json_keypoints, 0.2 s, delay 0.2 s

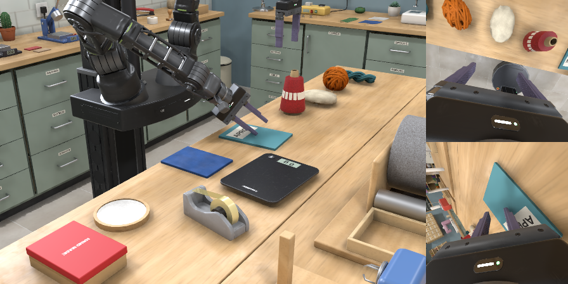R 559 -70 38, 43 61 -66, -38 -54 -75, 37. L 441 321 211, 0 0 -100, 0 -100 0, 110. Camera 1251 -1253 589, -54 74 -41, 81 59 -1
{"right": {"points": [507.1, -143.3, 118.1, 570.2, -54.7, 59.9, 548.2, -85.9, 16.9]}, "left": {"points": [441.1, 320.8, 330.8, 440.7, 255.7, 210.8, 440.8, 385.7, 210.7]}}

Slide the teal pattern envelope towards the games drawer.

{"right": {"points": [447.6, -183.1, 115.0, 509.8, -94.1, 56.2, 487.4, -126.0, 13.0]}, "left": {"points": [441.0, 320.6, 330.9, 440.9, 255.6, 210.9, 441.0, 385.6, 210.9]}}
